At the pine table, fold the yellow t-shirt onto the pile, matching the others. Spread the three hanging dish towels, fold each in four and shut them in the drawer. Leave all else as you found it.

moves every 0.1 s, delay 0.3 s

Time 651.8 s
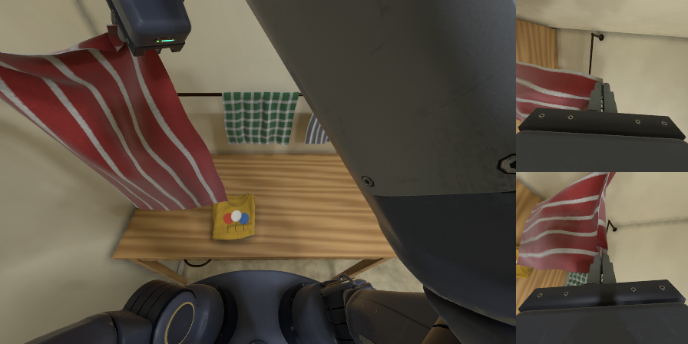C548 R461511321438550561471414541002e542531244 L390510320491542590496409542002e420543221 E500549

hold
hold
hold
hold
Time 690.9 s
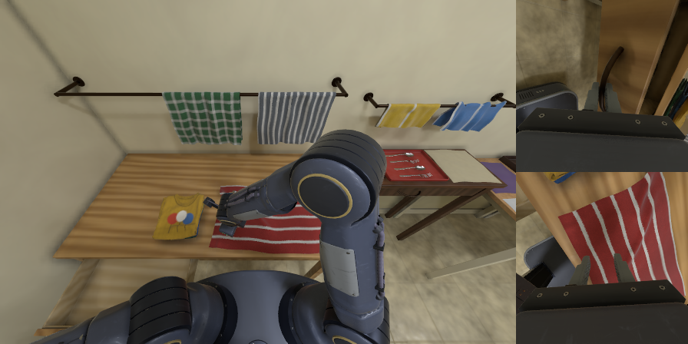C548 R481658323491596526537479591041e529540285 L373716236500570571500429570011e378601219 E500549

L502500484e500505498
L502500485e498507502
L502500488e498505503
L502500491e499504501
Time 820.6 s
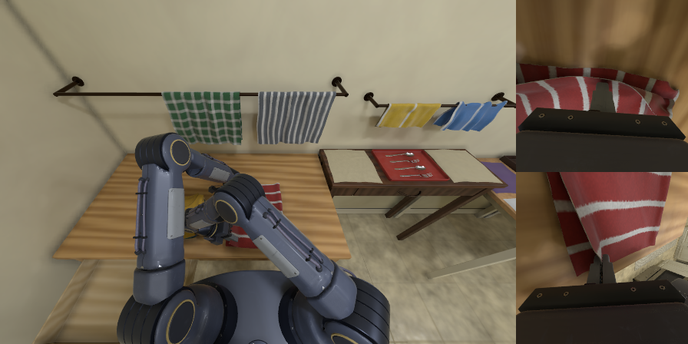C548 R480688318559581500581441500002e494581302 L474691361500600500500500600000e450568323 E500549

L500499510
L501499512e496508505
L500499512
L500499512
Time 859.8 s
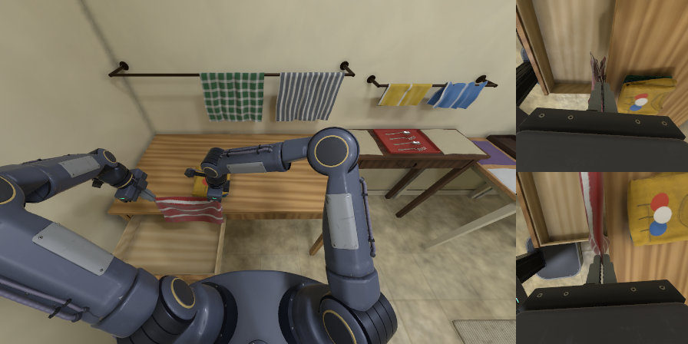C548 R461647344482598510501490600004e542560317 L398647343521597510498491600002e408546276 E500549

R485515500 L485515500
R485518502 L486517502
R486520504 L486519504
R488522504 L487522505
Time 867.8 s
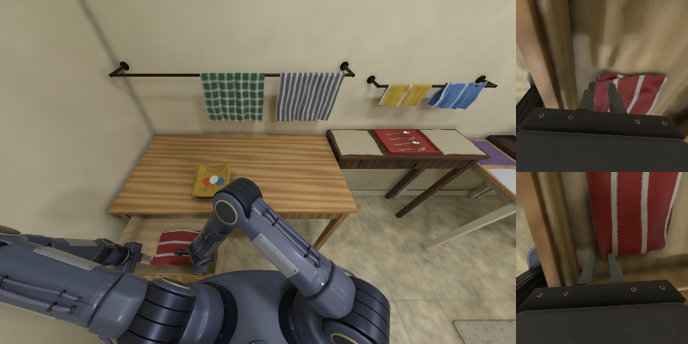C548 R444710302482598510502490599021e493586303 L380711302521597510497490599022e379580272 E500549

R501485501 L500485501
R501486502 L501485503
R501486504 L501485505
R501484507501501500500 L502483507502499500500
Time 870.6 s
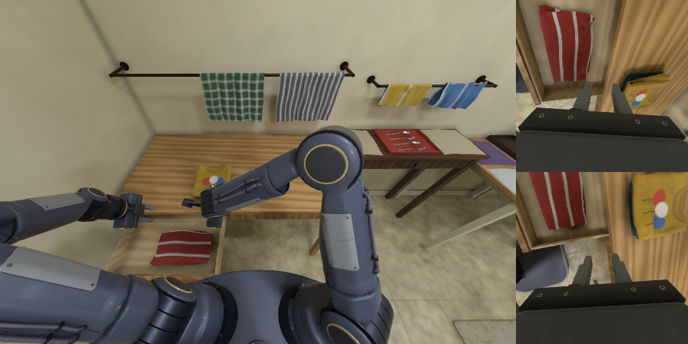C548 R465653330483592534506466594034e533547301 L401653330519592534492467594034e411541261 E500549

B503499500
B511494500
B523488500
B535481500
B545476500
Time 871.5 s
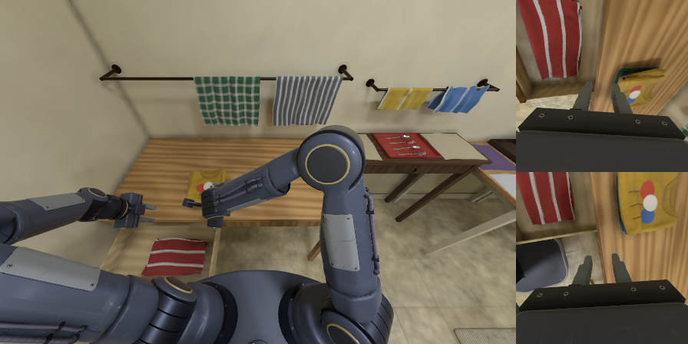C548 R465653331483592535506466594034e535547304 L401653330519592535492466594034e413541264 E500549

L500499498 B552473500
B544477500
B534482500
B522488500
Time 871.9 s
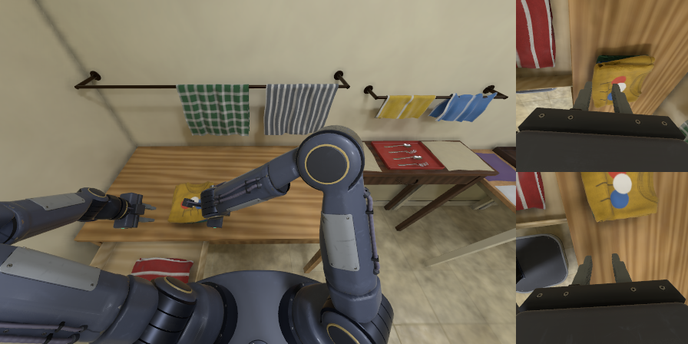C548 R465653330483592534506466594034e533547301 L401653330519592534492467594034e411541260 E500549

B509495500
hold
hold
R501500500
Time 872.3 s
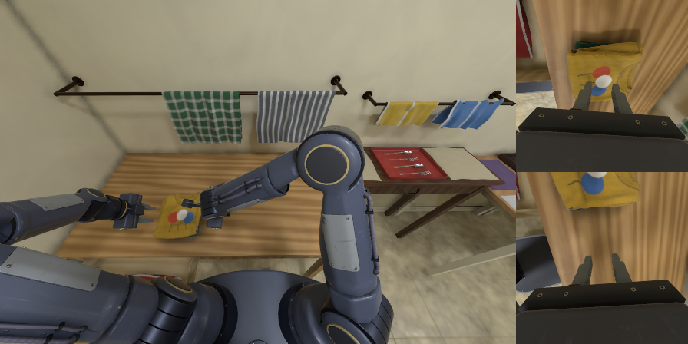C549 R464653329483592534506466594034e533547299 L401653329519592534492467594034e410541259 E500549

hold
hold
hold
hold
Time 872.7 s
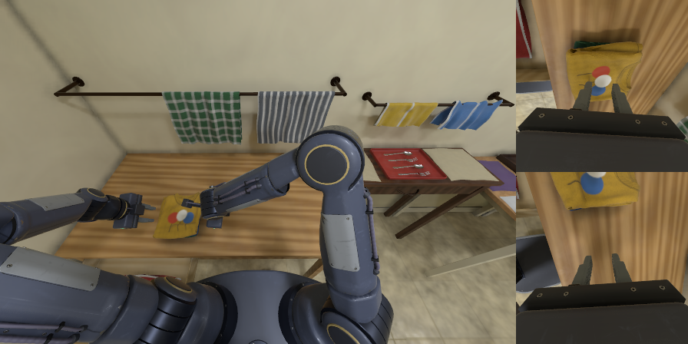C548 R465653330483592535505466594034e533547301 L401653330519592535492466594034e411541261 E500549

R503499503501497500500 L499498504502501502500
R505498508501495501500 L496497510503501505500
R508497514502492502500 L494495516505502508500
R509496518503489502500 L492495519506502511500
R510496521504487502500 L491494522507503512500
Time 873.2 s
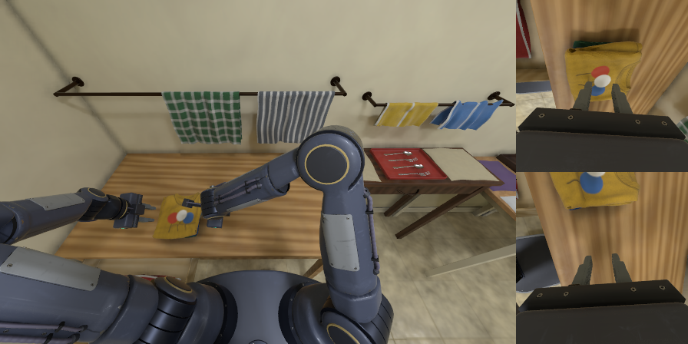C548 R465653331483592535504466594034e534547301 L401653330519592535493466594034e411541261 E500549

R510496522504487502500 L490494524508503513500
R510496522505487502500 L490493525509502511500
R510495522506487502500 L491493524510501509500
R510495522507486502500 L490493524511502509500
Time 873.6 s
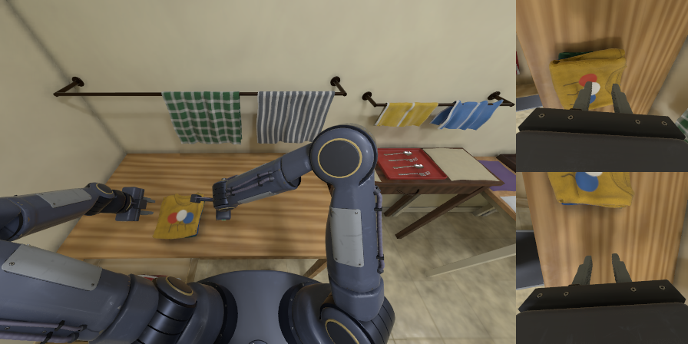C548 R468652338476590535492462592034e540548304 L397651338507591542501458591034e411541262 E500549

R510495522508486502500 L491494524511502508500
R510496522509487502500 L492494524511501507500
R509496521509488502500 L493495523511501506500
R509496521510488502500 L493495522512502505500
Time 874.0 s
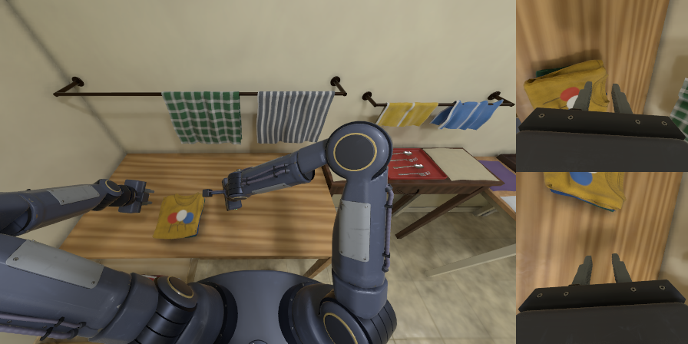C548 R472650348466587536475455586034e549549307 L393649349496584554510447584034e410543265 E500549

R508496521510489501500 L494495522512502504500
R508496520511489501500 L494494521512502503500
R508495521512489501500e505502502 L496495521512503502500
R507496520512490500500 L497495520511503501500
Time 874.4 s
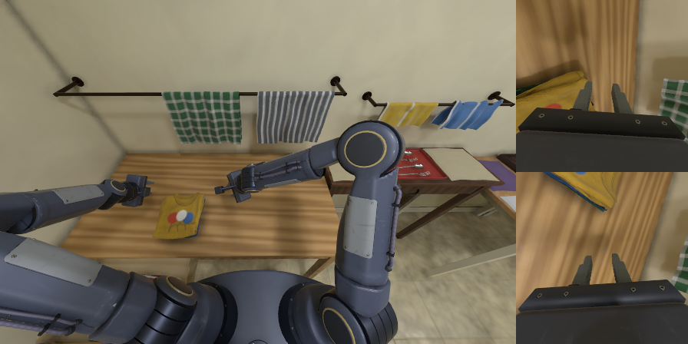C548 R475649357457581540462443573034e555550309 L389647359491574566518436575034e404547266 E500549

R506496519511490500500 L499495520511503501500
R507497519512491499500 L500496520512503500500
R507496518513492499500 L500497518512503499500
R506496518514492499500 L500496518512504498500
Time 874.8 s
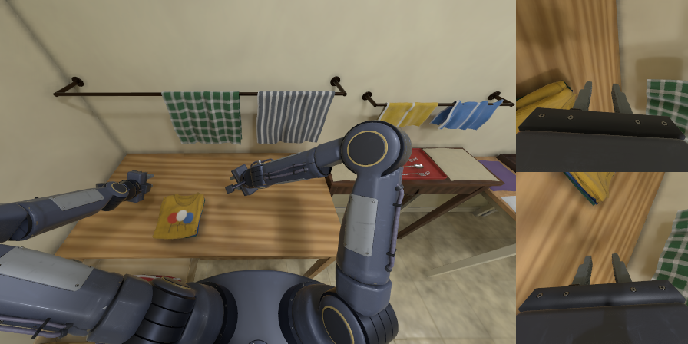C548 R478647366450574545452433557034e557551310 L387646368491563578522425563034e394555265 E500549

R505495518514491499500 L501495517511504498500
R505496518514491498500 L500496517511504498500
R504496517513492498500 L501497517511504498500
R504496517513494498500 L502498516511505497500
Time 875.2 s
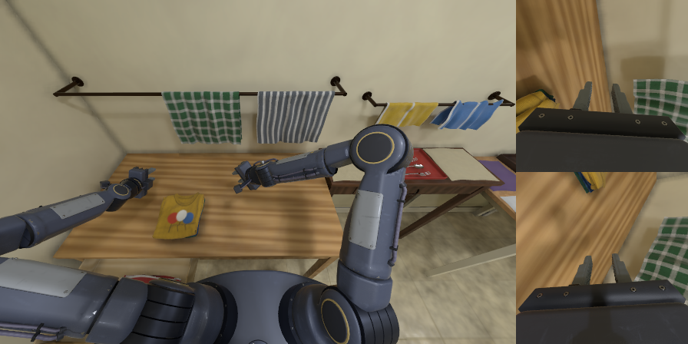C548 R480647372446567550446426540034e567558316 L386645375495551586524417551034e383568262 E500549

R504497517514494497500 L503497516511505497500
R504497516515494497500 L504497515511505497500
R503497516515494497500e517527511 L506497515511506497500
R504497516514494497500e518530510 L507497515511506496500
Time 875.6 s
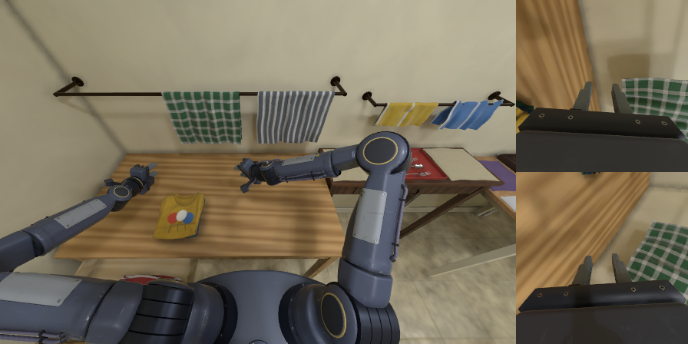C548 R482645381441558556439422517034e574566320 L386644384503535593523409534034e374587260 E500549

R503496516514494497500e517531509 L506497515511506496500
R503497515514495496500e515531508 L506498514510506497500
R502497515515496496500e512531508 L506498514510506497500
R502497515515496496500e510530507 L508498513510506497500
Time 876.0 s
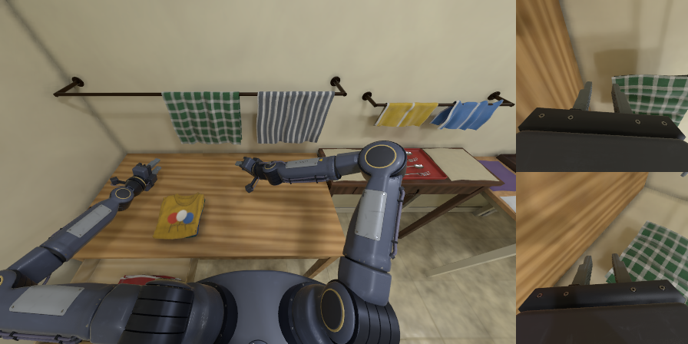C548 R483644388438549562435424495034e581577324 L388643390512520597521404518034e370612258 E500549

R503497515515496495500e510533506 L509498513510507498500
R502497514514497495500e512539505 L509498513510507498500e526555520
R502497514514497495500e512548505 L509498513510507498500e529549523
R502497514515497496500e511553503 L509499512509507498500e528539524
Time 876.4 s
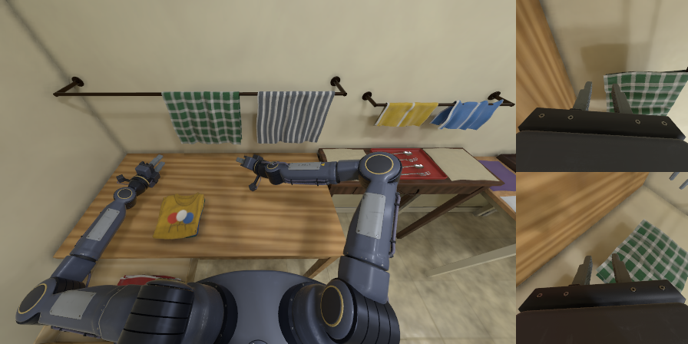C548 R483643395437539567432431475034e586589327 L390643397521506598517402502034e374640261 E500549

R502497514515497496500e508554500 L509498512509506498500e516519514
R502497513515497495500e504555498 L509499512508506498500e523521525
R502496513515498494500e500555497 L508498512508506499500e525519528
R502497513515498495500e496554495 L509501512507507501500e520511526
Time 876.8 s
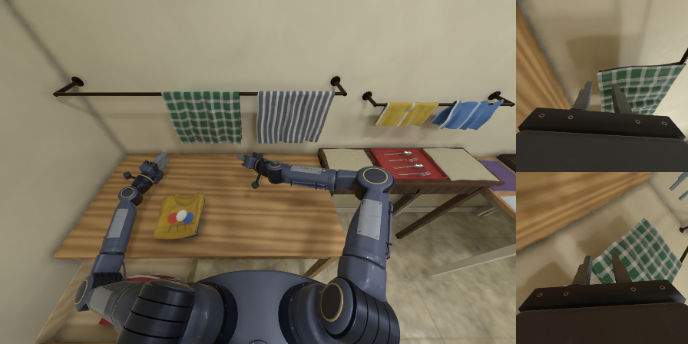C548 R484642401436530571428443459034e591606329 L393642402530492595514402488034e385659269 E500549

R501498513515499495500e491554493 L509499512507506502500e511500524
R501497513515499494500e488550492 L509498511507506502500e509497523
R502496512515500494500e485545492 L509498511507506502500e508495523
R502497512515500494500e484540492 L509499511507506502500e507493523
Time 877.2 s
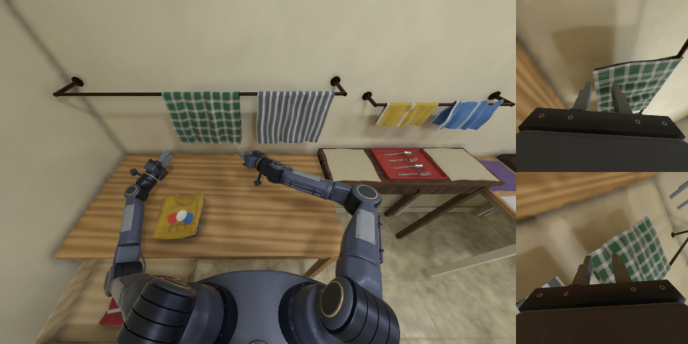C548 R484641407435520574426458447034e591628328 L396642407539482590511404476034e392665279 E500549

R501497511514500494500e483533492 L510498510506506502500e506490523
R501498510513499495500e485525494 L509498509506505502500e506489521
R501498509512499496500e487519495 L507498508505505502500
R502498507509500497500e491512497 L506499505504503502500
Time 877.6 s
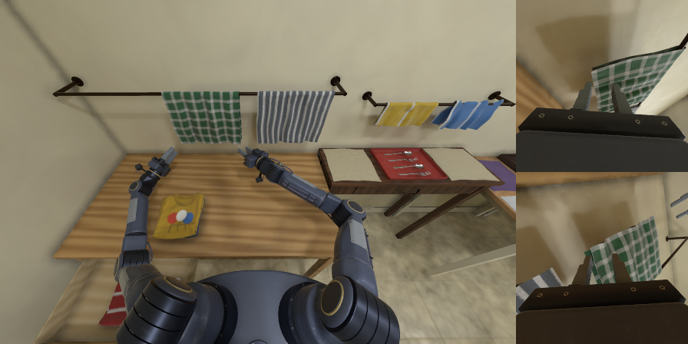C548 R484640413436509576424477439034e586646324 L400642412547474584511407465034e396664288 E500549

R501498504507500497500e493508498 L505498503503502501500
Re496504499
hold
hold
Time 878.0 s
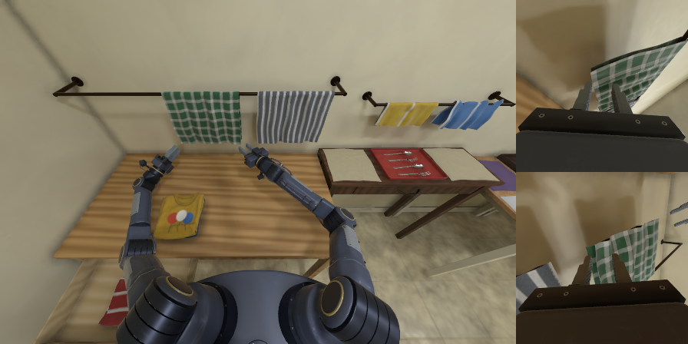C548 R484640417436501577423492436034e581654322 L402642416553470579511410458034e398660296 E500549

R501499499
hold
hold
L502498499
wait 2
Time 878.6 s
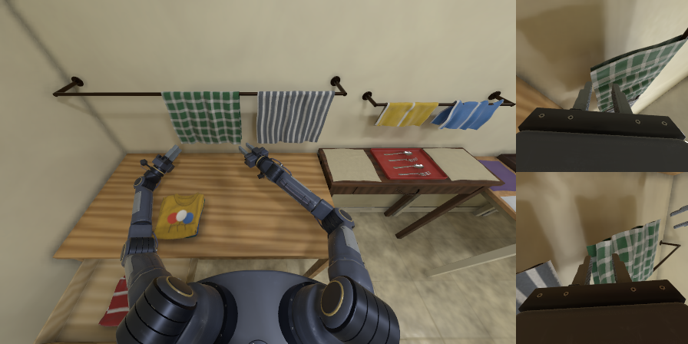C548 R484640418436500577423495436034e580655322 L403642416554469578511411457034e398660297 E500549

L501499499
hold
Le496495502
L501499499500501501500e491489500
Le487484499
L501499499500500500500e486482498
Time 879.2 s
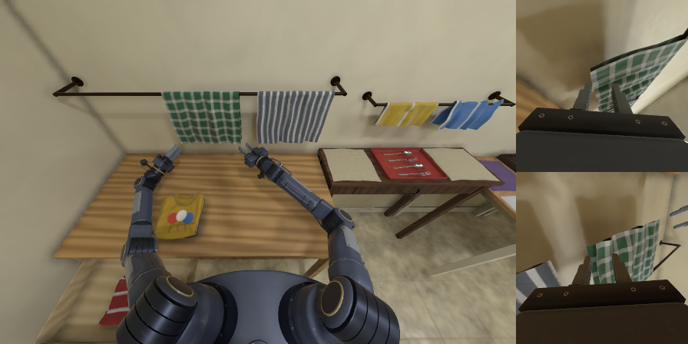C548 R484640418436500577423495436034e580655322 L403642417554469578511411457034e398660297 E500549

Le487481498
Le488480500
Le489480501
Le491480502
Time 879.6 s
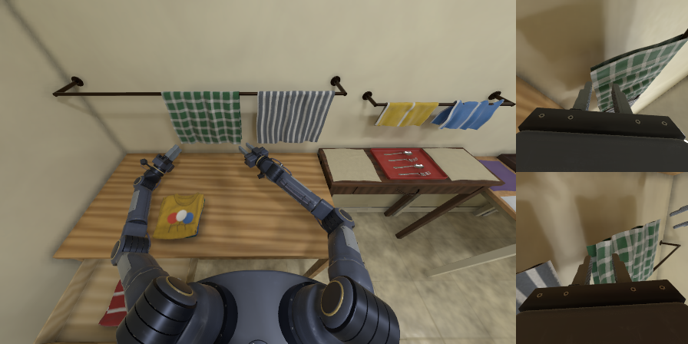C548 R484640418436500577423495436034e580655322 L403642417555469578511411457034e394654296 E500549

Le493481503
Le494479505
Le495478506
Le496477507
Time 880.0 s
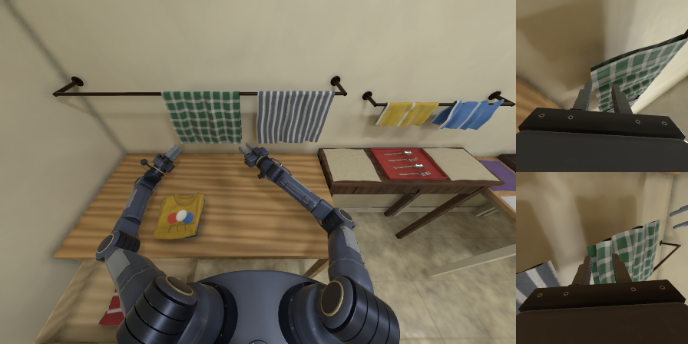C548 R484640418436500577423495436034e580655322 L403642417554469578511411457034e389646296 E500549

Le498478508
Le500478509
Le501479510
Le503479511
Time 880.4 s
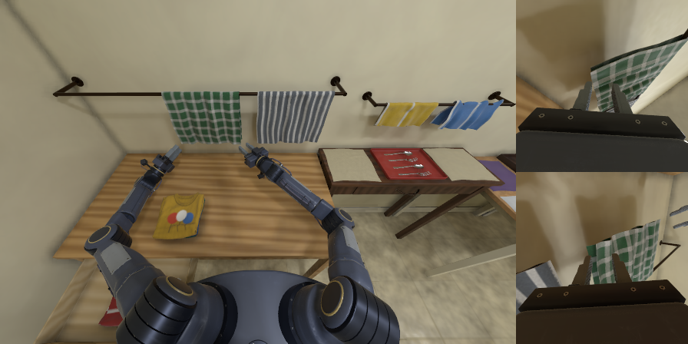C548 R484640418436500577423495436034e580655322 L403642417554469578511411457034e386637297 E500549

Le505478512
hold
Le503494505
hold
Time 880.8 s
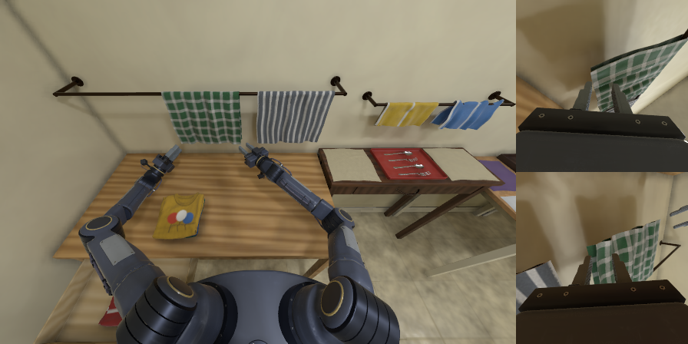C548 R484640418436500577423495436034e580655322 L403642417555469578511411457034e386628301 E500549

hold
hold
R500499500 L501499501
R499499502 L501500503
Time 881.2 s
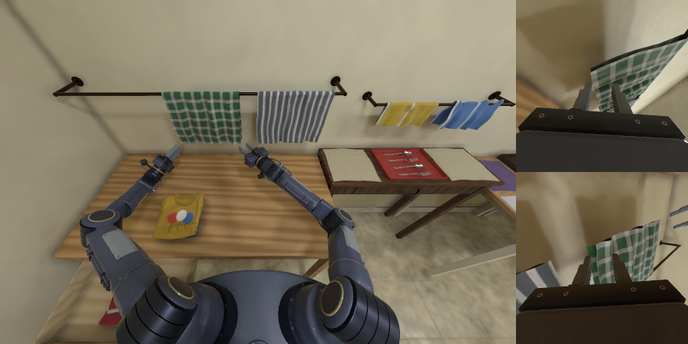C548 R484640418436500577423495436034e580655322 L403642417554469578511411457034e387624303 E500549

R497499504 L503501506
R496498505 L503501508
R496498506 L504500509
R495498506 L504500509
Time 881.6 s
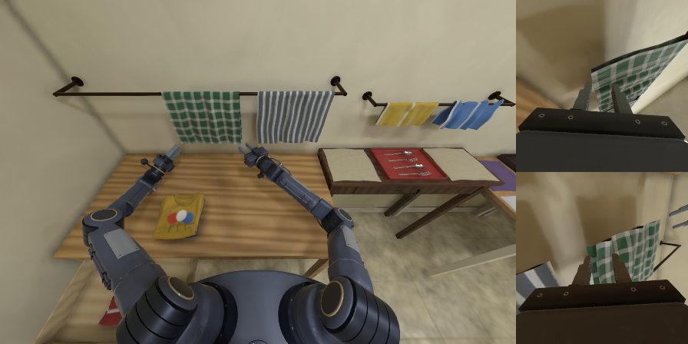C548 R484640418436500577423495436034e580655322 L403642418555469578511411457034e387625304 E500549

R495499506 L505499509
R495499506 L505498509
R495499507 L506497509
R494498507 L506496509
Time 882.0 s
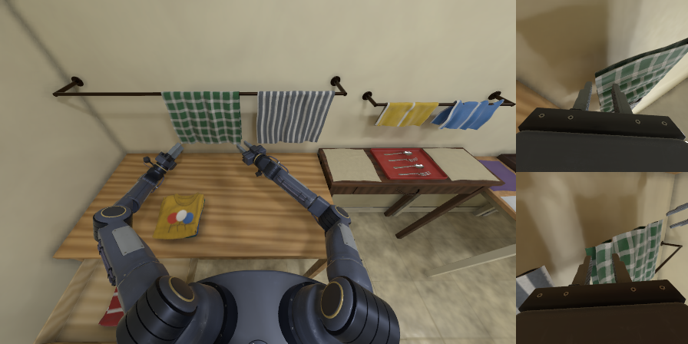C548 R482640421436500577423495436034e577653324 L404643422555469578511411457034e391627307 E500549

R495498507e489498504 L507496508
R495498506e489498503 L508495508
R495500505e490497504 L508494507
R496499505 L507494506
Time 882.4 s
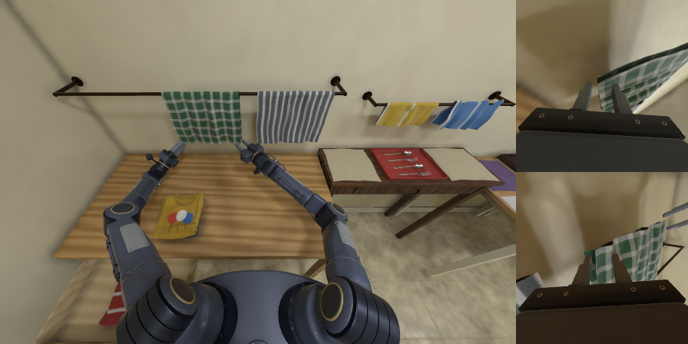C548 R479640424436500577423495436034e573651326 L406643426555469578511411457034e395628311 E500549

R497499504 L506495504
R498498502 L504496502
L503496500
L502497499
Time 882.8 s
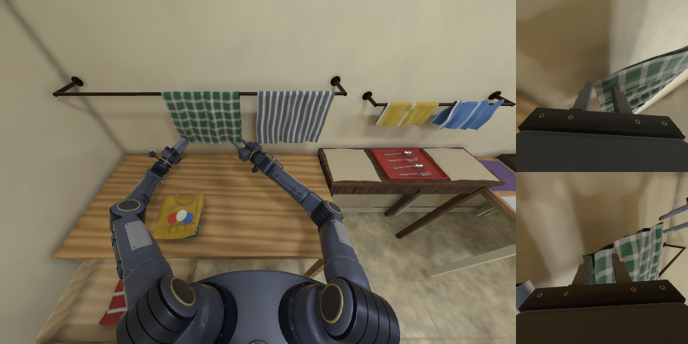C548 R477640427436500577423495436034e570650327 L409641430555469578511411457034e398628314 E500549

R501499499
hold
hold
hold
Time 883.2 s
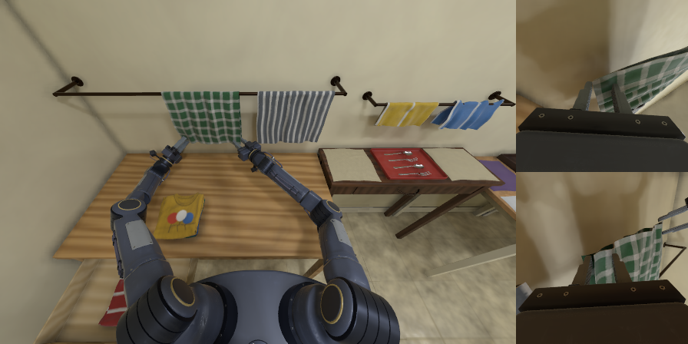C548 R476639428436500577423495436034e569650328 L410640430554469578511411457034e399628315 E500549

hold
hold
hold
L502498498
L502498498500500500497
L501498498500500500508
L501499498
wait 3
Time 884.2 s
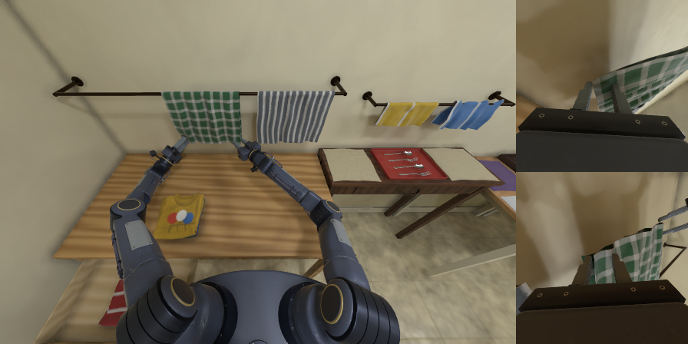C548 R476639428436500577423495436034e569650328 L410640430554469578511411457034e398628315 E500549

R501499499500500500495 L502498499500500500496
hold
hold
L501499498
hold
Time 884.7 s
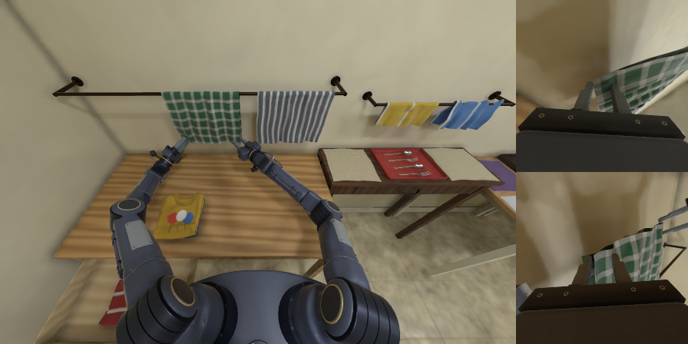C548 R476640428436500577423495436034e569649328 L410640430554469578511410457032e398628315 E500549

hold
R501499499500500500494 L501498498500500501495
hold
hold
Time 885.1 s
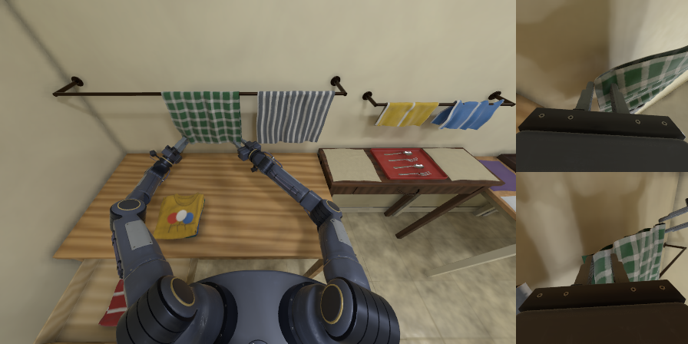C548 R476640428436500577423495436029e569649328 L410640430554469578511410457028e398628315 E500549

L502499499
R501499498500500501495 L502499499501500500496
hold
hold
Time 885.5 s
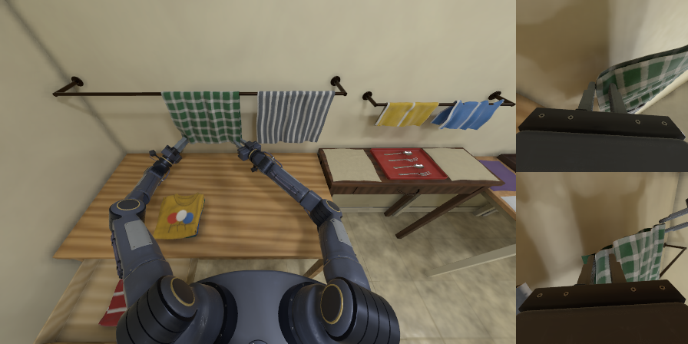C548 R476640428436500577423495436023e569649328 L410640430555470578512411457023e398628314 E500549

hold
R501499499501500500496 L501498498500500500494
hold
R501499499500500500500
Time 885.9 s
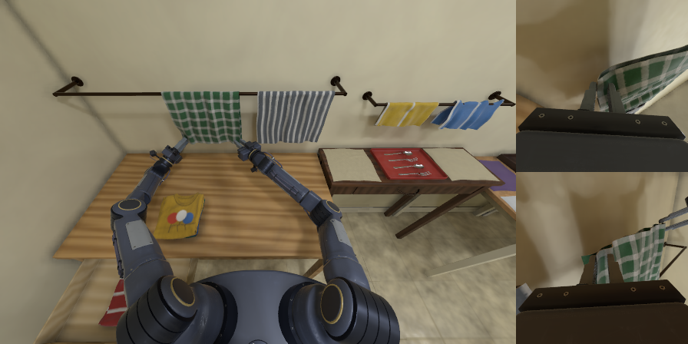C548 R476640428436500577423494436018e569650328 L410640430555469578511411456019e399628315 E500549

hold
R501499499500500500496 L501498499500500500497
L501498499500500500497
hold
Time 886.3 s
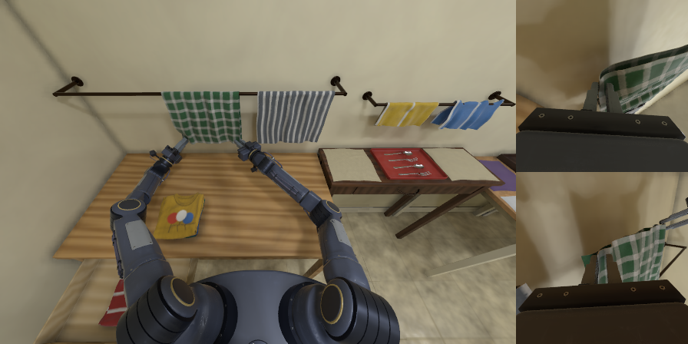C548 R476640428436500577423495436014e568650328 L410640430555469578511411456013e399628315 E500549

L502499498
hold
hold
hold
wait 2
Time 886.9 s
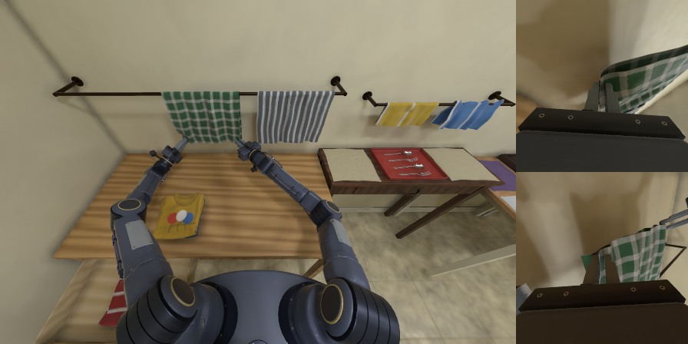C548 R476640428436500577423495436010e568650328 L410640430555469578511411456010e399628315 E500549

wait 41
R501499498500500500497 L501498498500500500497
L501498498500500500497
L501498499500500500497
hold
hold
L501499498
R501499499500500500495 L501499498500500500495
hold
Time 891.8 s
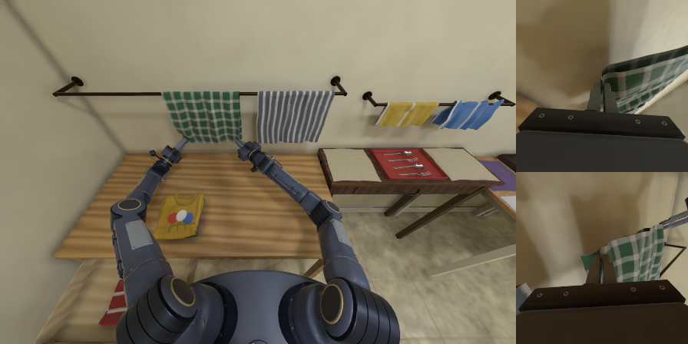C548 R476640428436500577423495436004e569650328 L410640430555469578511411456004e399628315 E500549

hold
hold
hold
hold
